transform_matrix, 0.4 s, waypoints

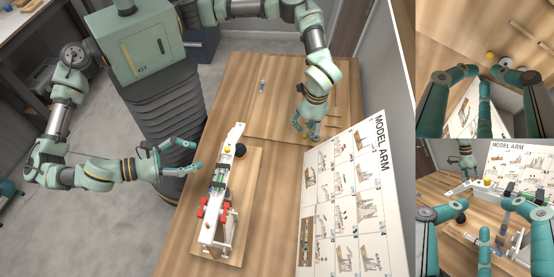R 545 -66 237, 27 94 -22, 80 -35 -49, 53, tips 0 -35 147, 30 18 147, -30 17 146. L 570 340 81, 1 0 -100, -24 97 0, 21, tips 0 19 147, 16 -9 147, -16 -10 146. Base. Camera 896 -140 799, -56 20 -81, 50 85 -13
right matrix: 0.535 0.801 0.269 0.545 0.048 -0.346 0.937 -0.066 0.843 -0.489 -0.224 0.237; gripper: 0.053; thumb: 0.000 -0.035 0.147; index: 0.030 0.018 0.147; middle: -0.030 0.017 0.146
left matrix: -0.971 -0.240 0.006 0.570 -0.240 0.971 -0.002 0.340 -0.006 -0.004 -1.000 0.081; gripper: 0.021; thumb: 0.000 0.019 0.147; index: 0.016 -0.009 0.147; middle: -0.016 -0.010 0.146
base: 0.000 0.000 0.000

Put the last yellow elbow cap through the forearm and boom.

right matrix: 0.533 0.801 0.274 0.545 0.049 -0.353 0.934 -0.067 0.845 -0.484 -0.228 0.237; gripper: 0.054; index: 0.031 0.017 0.147
left matrix: -0.971 -0.240 0.006 0.563 -0.240 0.971 0.000 0.356 -0.005 -0.001 -1.000 0.070; gripper: 0.022; index: 0.016 -0.010 0.147; middle: -0.016 -0.010 0.147
